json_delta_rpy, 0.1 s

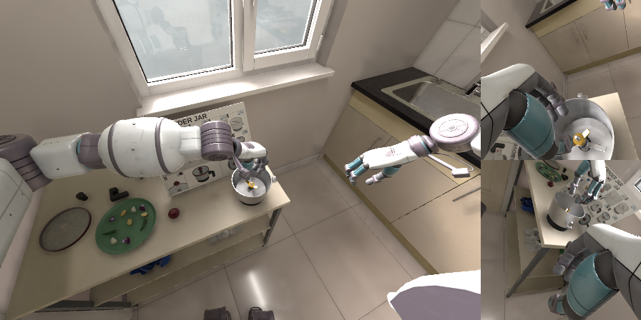R 443 -459 986, 1 0 -100, 27 96 0, 33, tips 22 31 153, 34 84 154, 9 85 154. L 508 -78 979, -2 -2 -100, -63 78 -1, 32, tips 21 -32 153, 34 -84 154, 9 -84 155. Base. Camera 132 -6 1521, 63 -5 -78, -7 -100 0

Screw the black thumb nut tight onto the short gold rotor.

{"left": {"position": {"x": 0.7, "y": -0.1, "z": 6.7}}}
